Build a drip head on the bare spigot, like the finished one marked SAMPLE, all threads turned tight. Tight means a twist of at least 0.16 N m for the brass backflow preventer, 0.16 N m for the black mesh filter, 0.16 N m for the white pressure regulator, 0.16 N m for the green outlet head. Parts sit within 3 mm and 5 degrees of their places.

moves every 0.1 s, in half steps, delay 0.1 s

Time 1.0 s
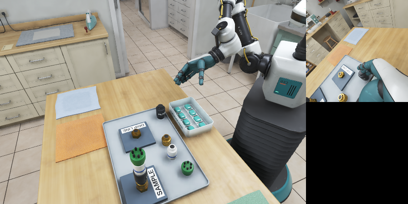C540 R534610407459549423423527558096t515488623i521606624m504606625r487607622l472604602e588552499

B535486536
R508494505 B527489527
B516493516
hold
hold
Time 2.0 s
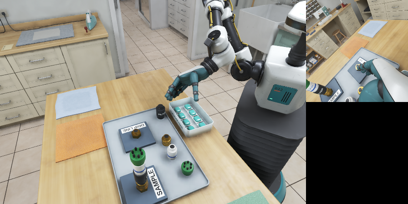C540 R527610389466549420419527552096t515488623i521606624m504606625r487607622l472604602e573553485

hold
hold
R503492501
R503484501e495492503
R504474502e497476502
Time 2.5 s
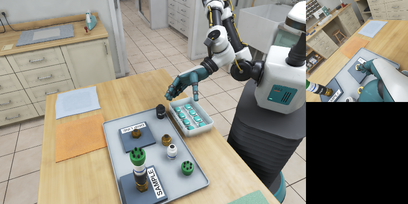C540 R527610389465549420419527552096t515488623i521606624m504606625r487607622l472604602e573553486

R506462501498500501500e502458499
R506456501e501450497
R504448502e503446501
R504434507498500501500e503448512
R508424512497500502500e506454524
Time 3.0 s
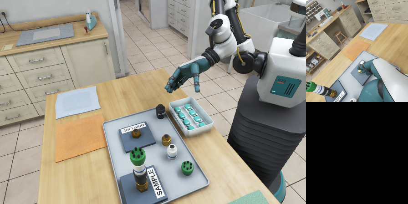C540 R528598390465548420418527551096t515488623i521606624m504606625r487607622l472604602e576539486

R512424514495500503500e507458529
R512430514495500503500e506460527
R512430514495500503500e506460527
R510434512495500503500e505460526
R510432512495500503500e505460526
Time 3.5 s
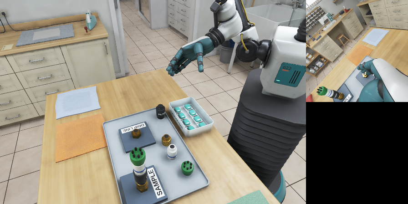C540 R529582393464544418418527550096t515488623i521606624m504606625r487607622l472604602e579530491

R512436511495500503500e503460522
R510430512495500503500e505460526
R509436511497500502500e503460522
R508438509497500502500e501460521
R510438508497500502500e501460521
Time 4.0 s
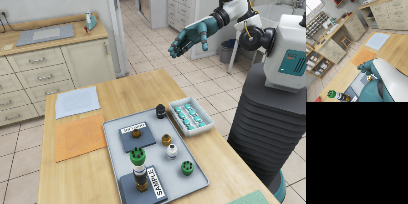C540 R531566396463540416417527549096t515488623i521606624m504606625r487607622l472604602e582519496

R510438508497500502500e501462521
R510440508497500502500e500462522
R508440509497500502500e499462520
R507438507497500502500e499460520
R506442506497500502500e498460516
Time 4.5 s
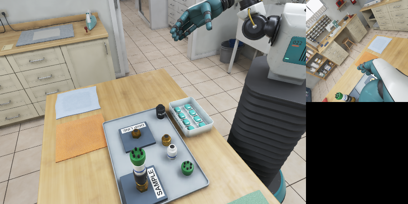C540 R533551399463537415417527548096t515488623i521606624m504606625r487607622l472604602e585508500

R508446505e497460514
R508442505498500501500e498460516
R508440505498500501500e498460516
R507442503e497460514
R507444503498500501500e496460512
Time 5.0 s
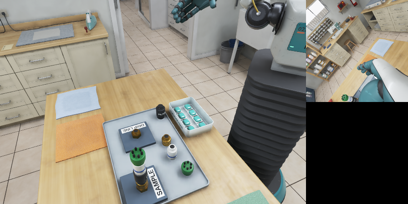C540 R534537401462535414416527548096t515488623i521606624m504606625r487607622l472604602e586497503

R506444501498500501500e495460510
R504448499498500501500e493460512
R504454499e491460508
R503466498e486462504
R503476498e486476504
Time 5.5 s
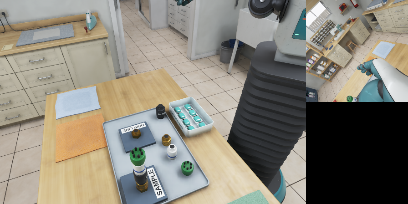C540 R535525402462533414416527547096t515488623i521606624m504606625r487607622l472604602e587485504

R502488496
hold
hold
R502494496498500501500
R502494496
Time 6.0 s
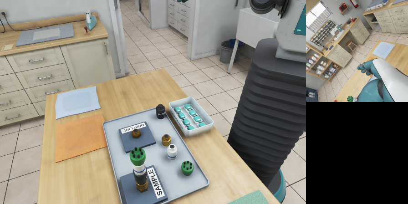C540 R535523402462533414416527547096t515488623i521606624m504606625r487607622l472604602e587481504

hold
hold
Ri498500500m500487500r500495501
Ri496500500m500461491r500472499l501485506
Ri495500500m501443468r501440477l505454502
Rm502453454r502441452l507437478
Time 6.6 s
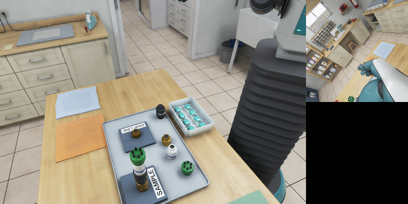C540 R535523402462533413416527547095t515488623i519606624m504590624r487598623l472601604e587482504

Ri498500500m502477460r505466447l506452454
Rr503492467l504481457
Rm501499492r500499492
Rr500500498l501500495
R501500487498498494500t500509501i500491501r499500498l501500498
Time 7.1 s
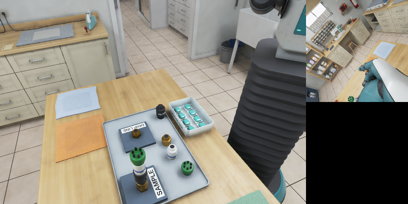C540 R535523402462533413416527547072t515488623i516605624m506544575r491539569l478539561e587482504

R501510468489494476500t500512501i500489501
R498520446480490455500t500514501i500487501
R496526431472488439500t500512500i500487500
R494528425467486428500t500509500i500493500
R496526424463488421500t500510500i500490500m500500499r500500499l500500499
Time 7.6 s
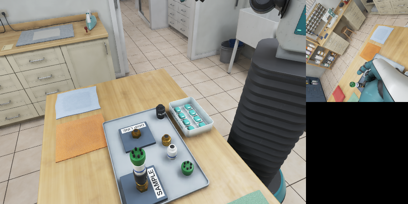C540 R535527392478529407427558536046t515504624i516588625m507543574r490540566l479539560e571489502

R497524426461488418500t500503500i500497500m499500500
R496520428459490415500t500510500i500489500
R494520432456492411500t501525496i501475496m500500497r500501498l500501498
R488520441454496411500t500501500i500501500m500500501r500501500l500500501
R482522450452500412500t500493500r500500501l500500501
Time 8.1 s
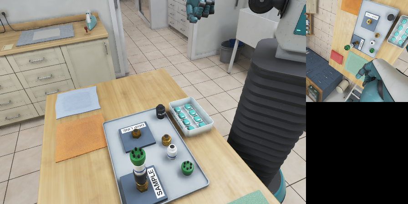C540 R533532375498503400485599503016t516524623i516568624m506543572r490540565l478539558e550510497

R478522462454504415500m500500502
R475522469457506423500i499505500
R476520478463510436500
R477518486470512448500
R477514491475512454500
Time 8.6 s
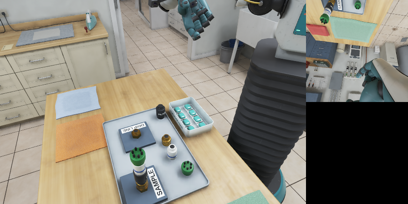C540 R527537367487474404542586471036t515512624i515582625m506543574r490540566l478539560e541530497

R481512493480510465500
R487510494487510477500
R491506497492508488500
R493504497493508490500
R493504497495508492500
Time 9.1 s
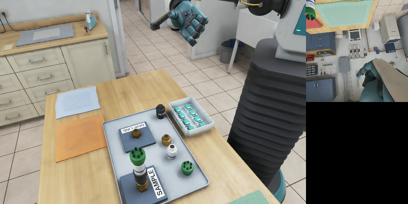C540 R522540367470466411560566455036t515511624i515582625m506543574r490540566l478539560e539540498

R493504497493508490500
R492502498493508490500
R492502498493506490500
R487502499493508490500
R477498501492512491500
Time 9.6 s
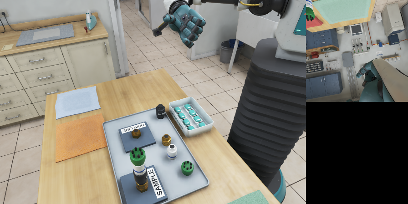C540 R519541367462464415562559448036t515511624i515582625m506543574r490540566l478539560e539546498

R483506499493512490500e501548502
R497508495497508492500
R501510494498512494500e511608481
R486522500496524493500e518646469
R478512503496528493500e525632462
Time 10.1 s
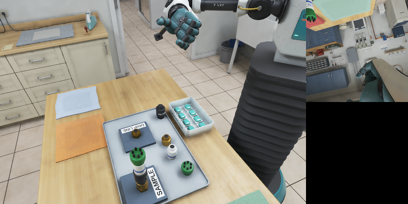C540 R514544368452464420561552440036t515511624i515582625m506543574r490540566l478539560e539561498

R468510506496532493500e532586465
R468534514495534482500
R462554522493538467500
R460568526495538456500
R463568524496532450500
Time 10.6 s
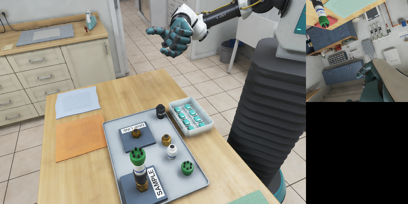C540 R505553373425472440548539421036t515511624i515582625m506543574r490540566l478539560e547589490

R469576518499526448500
R473580513502522448500
R478586507507518448500
R484586501510514450500
R490590495514510452500
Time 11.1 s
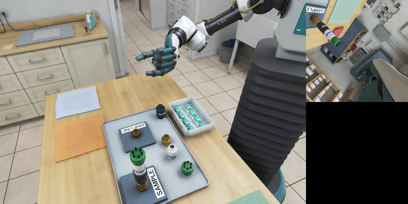C540 R497573378410505456544522413036t515511624i515582625m506543574r490540566l478539560e551595487

R492592491518506455500
R498600489524500453500
R504606488528494451500
R514610488530488451500
R521608489530484451500
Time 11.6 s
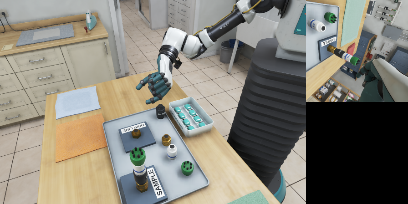C540 R496602376422552465550518416036t515511624i515582625m506543574r490540566l478539560e554604474

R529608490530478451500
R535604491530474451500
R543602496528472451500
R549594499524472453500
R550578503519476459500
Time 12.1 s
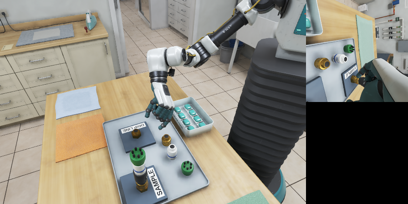C540 R503628374453583469570514430036t515511624i515582625m506543574r490540566l478539560e555606462

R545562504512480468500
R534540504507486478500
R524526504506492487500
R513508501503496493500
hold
